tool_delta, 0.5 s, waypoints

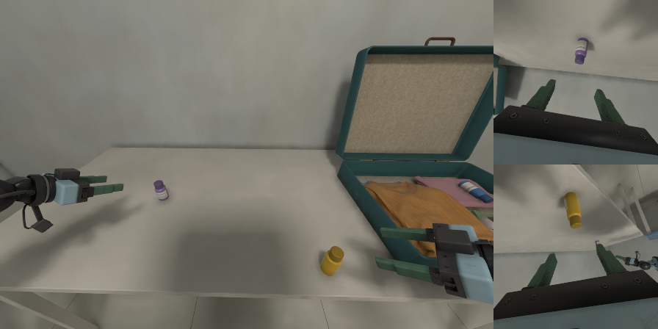R 293 338 187, -63 59 51, -63 0 -77, 75. L -414 328 378, 38 53 76, -90 0 44, 74. Base. Head 0 34. Camera 522, 0 57 82, 100 0 0

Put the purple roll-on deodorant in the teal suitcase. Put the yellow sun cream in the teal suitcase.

R500500500 L500499500 B496520500
